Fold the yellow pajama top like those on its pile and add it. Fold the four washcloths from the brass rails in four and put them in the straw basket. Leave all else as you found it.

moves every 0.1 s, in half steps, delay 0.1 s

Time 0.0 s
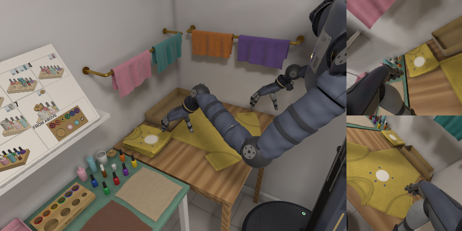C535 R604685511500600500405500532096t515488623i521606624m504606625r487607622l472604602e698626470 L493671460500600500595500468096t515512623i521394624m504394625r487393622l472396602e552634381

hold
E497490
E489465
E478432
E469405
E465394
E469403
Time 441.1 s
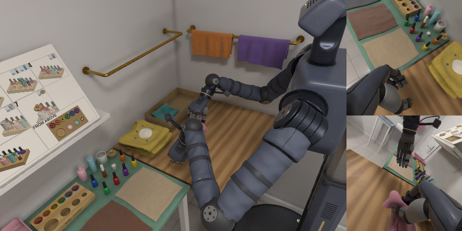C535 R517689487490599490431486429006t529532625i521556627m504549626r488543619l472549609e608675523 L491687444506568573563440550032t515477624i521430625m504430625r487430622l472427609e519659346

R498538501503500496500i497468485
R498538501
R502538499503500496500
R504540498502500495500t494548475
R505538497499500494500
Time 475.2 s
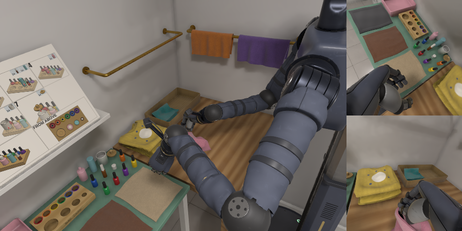C535 R496689476455589495469490595000t514541622i522548625m505548626r487547622l472549609e599660490 L475669416503565576563440549032t515477624i521430625m504430625r487430622l472427609e528619322

R464530490490502498500e461480506 L490510485504498503500
R463530491488502499500e458478509 L491510486503496501500
R463530491488502499500e460478508 L491510486503496501500
R463528491488502499500e460476504 L492510488
R463528491488502499500e459474502 L492510488501498502500
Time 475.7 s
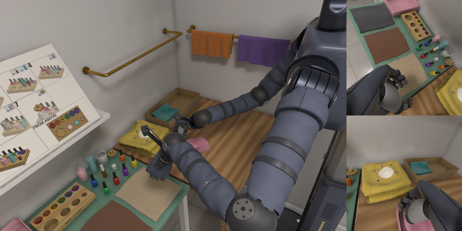C535 R487697474456589488471499596000t514541622i522548625m505548626r487547622l472549609e589655490 L473672412500563578562439549032t515477624i521430625m504430625r487430622l472427609e530617319

R465526492488502499500e461472501 L493508490503496501500e500490496
R470522492490502498500e464474499 L496508491
R478516495493502499500e472478498 L497506493
R483512497496500500500e481484498 L498506496
R492506497497500499500e489490501
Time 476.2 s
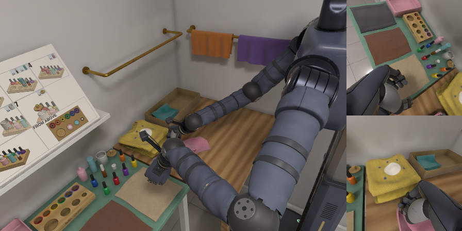C535 R478704471457588481473508596000t514541622i522548625m505548626r487547622l472549609e579649490 L471674410498562579561439550032t515477624i521430625m504430625r487430622l472427609e530616318

Re496498502
hold
R501500502
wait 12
Rt506533481i496478488m501489493r500502500l500501501
R500500500t504517492i498494497m500500497r500508500l498508502
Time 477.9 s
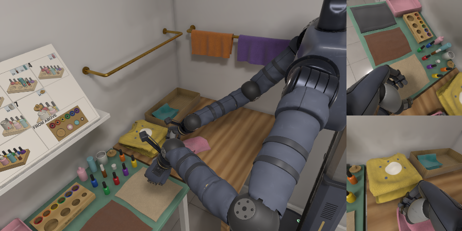C535 R478704471457588480473509596000t514541622i522548625m505548626r487547622l472549609e578647490 L471674410498562579561439550032t515477624i521430625m504430625r487430622l472427609e530616318

Rt502493500i499512500m500513500r499518501l499517501e496494506
Rt501481502i500520501m500522500r500520501l501522500
Rt502477503i500521500m501519500r501512499l502516499
R500500500t500485502r501509499l501507499
Rt500496500i500504499l500503499
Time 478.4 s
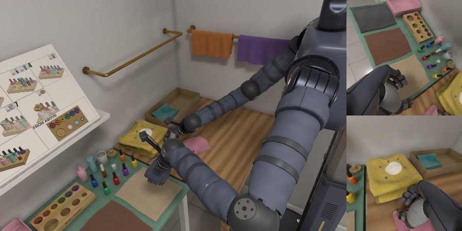C535 R478704471457588480473509596027t515526624i521567626m504568625r487567622l472571610e577647491 L471674410498562579561439550032t515477624i521430625m504430625r487430622l472427609e530616318

Rt500501500r500503500
R500500500i500499500m500499500
R498502501
Re495492507
R497502499
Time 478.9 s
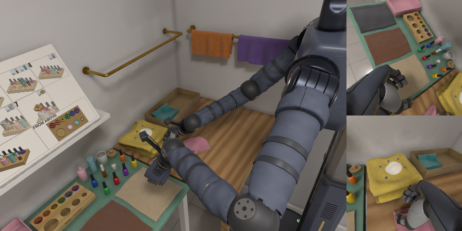C535 R477704471457588480473509596034t515522624i521571625m505571625r488572622l472574609e577647490 L471674410498562579561439550032t515477624i521430625m504430625r487430622l472427609e530616318

R498504501e493490508
Re494490510
hold
R500502500e495492507
Re495492507
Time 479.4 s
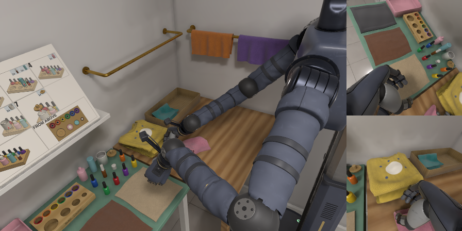C535 R477705471457588480473509596034t515522624i521571625m505571625r488572622l472574609e575644492 L471674410498562579561439550032t515477624i521430625m504430625r487430622l472427609e530616318

hold
hold
hold
R500496500
R500484500e494488516
R500470500e489480528
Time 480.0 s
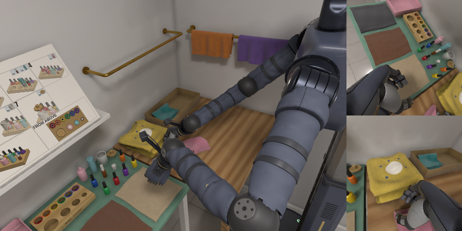C535 R477705471457588480473509596034t515522624i521571625m505571625r488572622l472574609e574643493 L471674410498562579561439550032t515477624i521430625m504430625r487430622l472427609e530616318

R503458501e492480530
R506456504497502499500e500492524
R510458506495508498500
R515466513490514498500
R525470524488518499500
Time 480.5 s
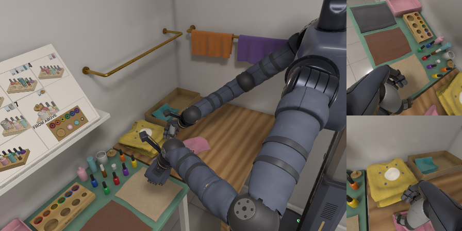C535 R478694472457588479477511597034t515522624i521571625m505571625r488572622l472574609e573640499 L471674410498562579561439550032t515477624i521430625m504430625r487430622l472427609e530616318

R535474536488520497500
R541476549487522495500
R546480554485522496500e535506545
R548486555485520496500e538506546
R548490555485520496500e540508543
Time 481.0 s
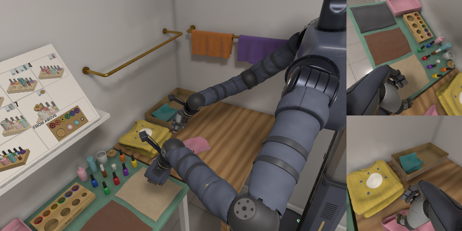C535 R488688483455586477496524597034t515522624i521571625m505571625r488572622l472574609e580642509 L471674410498562579561439550032t515477624i521430625m504430625r487430622l472427609e530616318

R547494551486520498500e541510536
R545498547486520498500e542510533
R542500546486518498500
R542502546487516500500
R543500544486514502500
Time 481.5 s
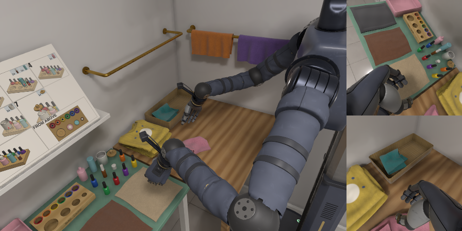C535 R499686495453584474512536593034t515522624i521571625m505571625r488572622l472574609e591645519 L471674410498562579561439550032t515477624i521430625m504430625r487430622l472427609e530616318

R543502544486514502500
R544502546485516501500e550502530
R543500544485516501500e548498530
R540500541487514502500
R534502535489512501500
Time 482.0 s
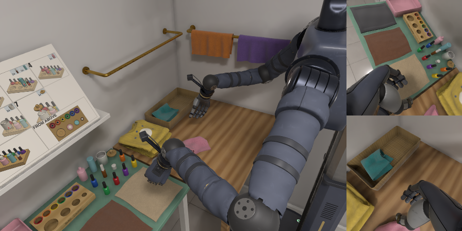C535 R512686508447579470525549584034t515522624i521571625m505571625r488572622l472574609e605646526 L471674410498562579561439550032t515477624i521430625m504430625r487430622l472427609e530616318

R525500526491508500500
R517500516494506501500
hold
R501500502
R500500500
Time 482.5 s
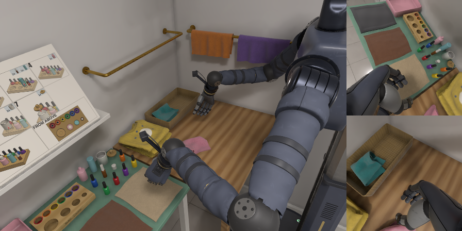C535 R516686513444577468529554579034t515522624i521571625m505571625r488572622l472574609e612646530 L471674410498562579561439550032t515477624i521430625m504430625r487430622l472427609e530616318

hold
hold
hold
hold
hold
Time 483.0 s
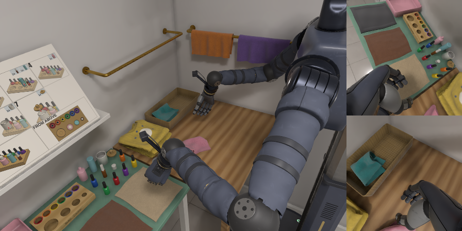C535 R516687513444577468529554579034t515522624i521571625m505571625r488572622l472574609e612646530 L471674410498562579561439550032t515477624i521430625m504430625r487430622l472427609e530616318

Re503514483
Re505532460
Re506544442
Re505544436
Re501540433
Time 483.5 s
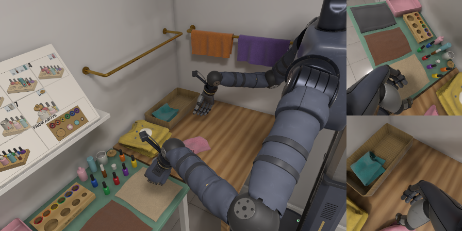C535 R516686513445577468529554579034t515522624i521571625m505571625r488572622l472574609e613652523 L471674410498562578561439550032t515477624i521430625m504430625r487430622l472427609e530616318

Re498536430
Re496530436
hold
hold
hold
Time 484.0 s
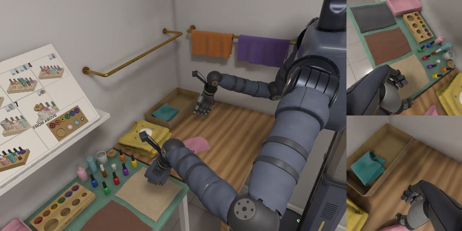C535 R516687513445577468529554579034t515522624i521571625m505571625r488572622l472574609e613660507 L471674410498562579561439550032t515477624i521430625m504430625r487430622l472427609e530616318

hold
hold
hold
hold
hold
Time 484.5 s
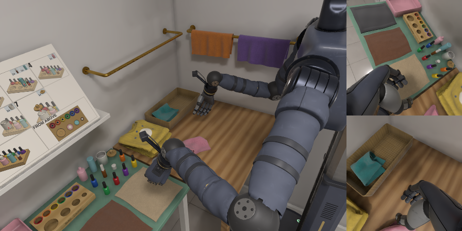C535 R516687513445577468530554579034t515522624i521571625m505571625r488572622l472574609e613660507 L471674410498562579561439550032t515477624i521430625m504430625r487430622l472427609e530616318

hold
hold
hold
hold
hold
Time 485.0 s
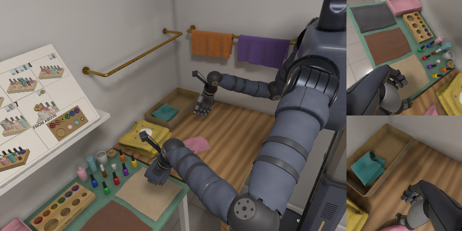C535 R516687513445577468530554579034t515522624i521571625m505571625r488572622l472574609e613660507 L471674410498562579561439550032t515477624i521430625m504430625r487430622l472427609e530616318

hold
hold
hold
hold
hold
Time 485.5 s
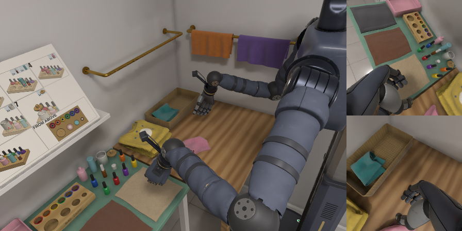C535 R516687513445577468530554579034t515522624i521571625m505571625r488572622l472574609e613660507 L471674410498562579561439550032t515477624i521430625m504430625r487430622l472427609e530616318

hold
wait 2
L506504508498500501500
L510508517494500501500
L515514531490500498500
L519516540487500500500
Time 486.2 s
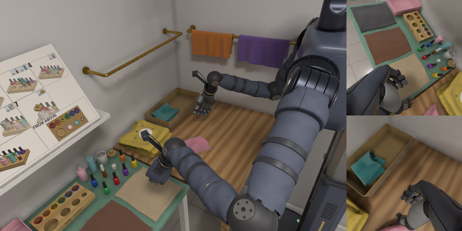C535 R516686513444577468530554579034t515522624i521571625m505571625r488572622l472574609e613660507 L472675411498563577562440551032t515477624i521430625m504430625r487430622l472427609e530618319

L522522547484500499500
L526524550482498500500
L526526550482498500500
L526526550481500498500
L528528549481500498500
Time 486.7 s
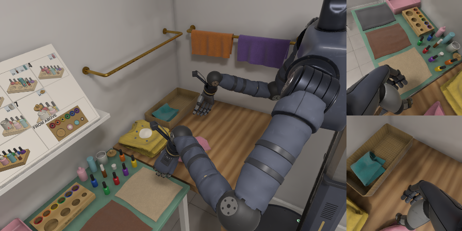C535 R516687513445577468530554579034t515522624i521571625m505571625r488572622l472574609e613660507 L477681422498573568561446559032t515477624i521430625m504430625r487430622l472427609e526631332

L528530549481500498500
L527532547482500500500
L525530548482500500500e488528568
L526532545481500498500e491524569
L526532545481500498500e493524570
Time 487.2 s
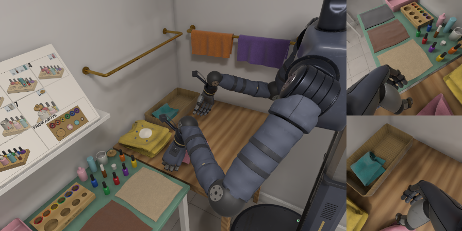C535 R516687513445577468530554579034t515522624i521571625m505571625r488572622l472574609e613660507 L485690435499584554560457568032t515477624i521430625m504430625r487430622l472427609e523641350

L528534544482500500500e499524572
L528534544480500501500e501522572
L528534544479498501500e504518578
L529534542477496502500
L525534539479496503500
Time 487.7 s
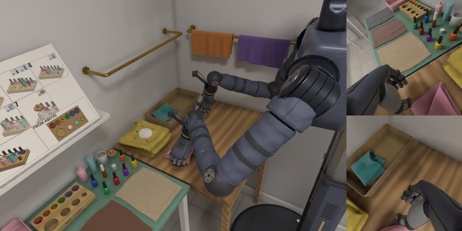C535 R516686513445577468530554579034t515522624i521571625m505571625r488572622l472574609e613660507 L491698445500592540560468574032t515477624i521430625m504430625r487430622l472427609e523647369

L523532534482496504500
L517526525486496502500
L511516519489498501500
L506508508494500501500
L504502503498500501500
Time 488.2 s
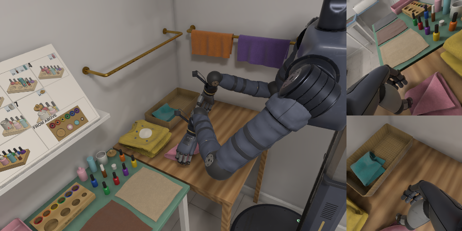C535 R516687513445577468530554579034t515522624i521571625m505571625r488572622l472574609e613660507 L497707454497597524557483580032t515477624i521430625m504430625r487430622l472427609e526650385

hold
hold
L500504500
L500508500
L503510501
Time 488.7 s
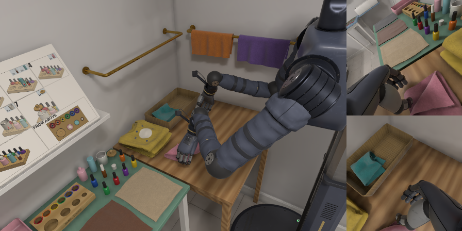C535 R516687513444577468530554579034t515522624i521571625m505571625r488572622l472574609e613660507 L497708454496597522557484580032t515477624i521430625m504430625r487430622l472427609e526650386

L503512501
L503516501
L502518499
L500516500
L500514500
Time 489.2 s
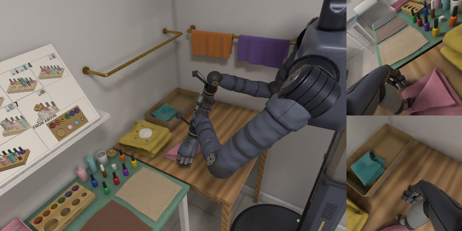C535 R516687513444577468530554579034t515522624i521571625m505571625r488572622l472574609e613660507 L498711454496597522557484580032t515477624i521430625m504430625r487430622l472427609e528651386

L500512500
L500510500
L500508500
L500508500
hold
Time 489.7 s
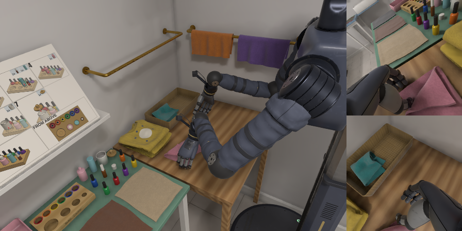C535 R516687513444577468530554579034t515522624i521571625m505571625r488572622l472574609e613660507 L498714454496597522557484580032t515477624i521430625m504430625r487430622l472427609e528651387

hold
L502502499
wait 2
Lt500496500i500503500m500503500r500505500l500504500
L500502500t500495500i500504500m500504500r500506500l500505500
Li500504500m500504500r500506500l500505500
L500502500t500496500i500504500m500504500r500506500l500505500
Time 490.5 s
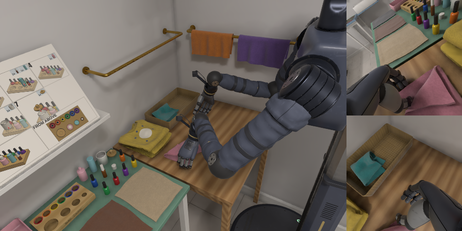C535 R516687513444577468530554579034t515522624i521571625m505571625r488572622l472574609e613660507 L498715454496597522558484580026t515474624i521433625m504433625r487435622l472431609e529652387

Lt500496500i500504500m500504500r500506500l500505500
Lt500495500i500504500m500504500r500506499l500505500
Lt500495500i500504500m500504500r500506499l500505500
Lt500495500i500504500m500504500r500506500l500505500
Lt500494500i500505500m500505500l500505500
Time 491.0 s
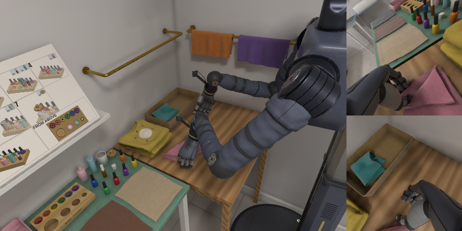C535 R516687513444577468530554579034t515522624i521571625m505571625r488572622l472574609e613660507 L498715454496597522558484580016t515469625i521438625m504439625r487443621l472438609e529652387

Lt500494500i500505500m500505500r500505500l500505500
Lt500494499i500505500m500505500r500506500l500505500
Lt500493499i500505500m500505500r500506500l500505500
Li500505500m500505500l500505500
Lt500495500i500506500m500506500l501505500
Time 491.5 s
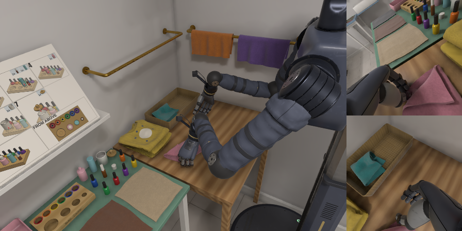C535 R516687513444577468530554579034t515522624i521571625m505571625r488572622l472574609e613660507 L498715454496597522557484580001t515462625i521446626m504446626r487452622l472447609e529652387

Lt500495500i500506499m500506499
Lt500495500i500506498m500505499
Lt500493499
Lt501490496i500507498m500502499
Lt503474488i498515494m501506497
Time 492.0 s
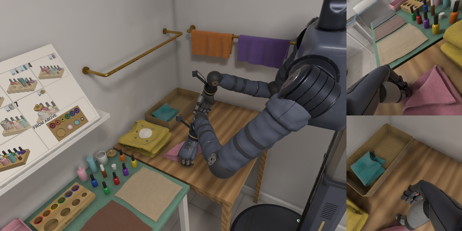C535 R516687513445577468530554579034t515522624i521571625m505571625r488572622l472574609e613660507 L498715454496597522557484580000t515459626i521449626m504452626r487454622l473451609e529652387

Lt505461477i497524488m501510493
Lt507459475i498526487m501511493
hold
Lt507462476
L500502500
